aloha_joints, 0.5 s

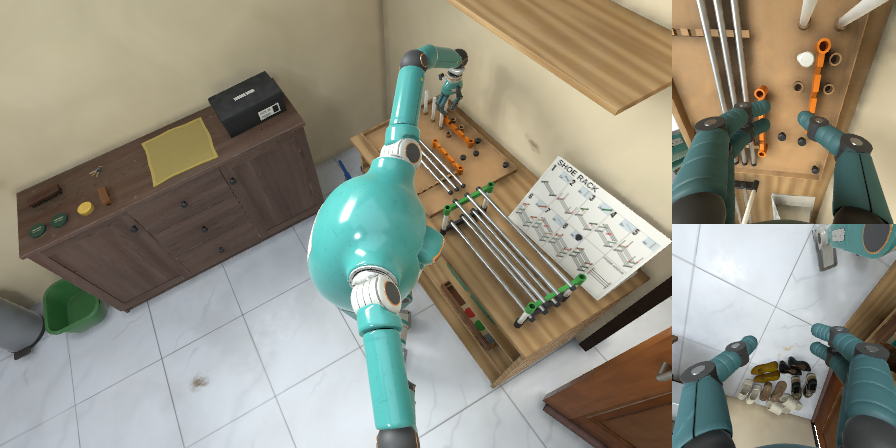R joints 51 86 -118 125 13 -34 26, 124 -393 636, -1 2 -100, 34 94 2, 59, tips 0 -39 145, 12 37 146, -12 37 146. L joints 56 117 -98 67 -40 63 -13, 175 757 899, -6 -5 -100, 77 63 -8, 30, tips 0 24 146, 12 -23 146, -12 -23 146. Torso joints 462. Base. Camera 151 -599 2115, -23 50 -84, 97 21 -14
[0.973, 2.035, -1.709, 1.171, -0.706, 1.094, -0.233, 0.24, 0.000, 0.024, 0.146, 0.012, -0.023, 0.146, -0.012, -0.023, 0.146, 0.888, 1.500, -2.054, 2.173, 0.231, -0.601, 0.450, 0.47, 0.000, -0.039, 0.145, 0.012, 0.037, 0.146, -0.012, 0.037, 0.146, 0.462, 0.000, 0.000, 0.000]

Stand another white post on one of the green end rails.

[0.873, 1.843, -1.822, 0.733, -0.436, 1.216, -0.515, 0.24, 0.000, 0.024, 0.146, 0.012, -0.022, 0.146, -0.012, -0.023, 0.146, 0.888, 1.500, -2.054, 2.173, 0.230, -0.601, 0.450, 0.47, 0.000, -0.039, 0.145, 0.012, 0.038, 0.146, -0.012, 0.038, 0.146, 0.462, 0.000, 0.000, 0.000]
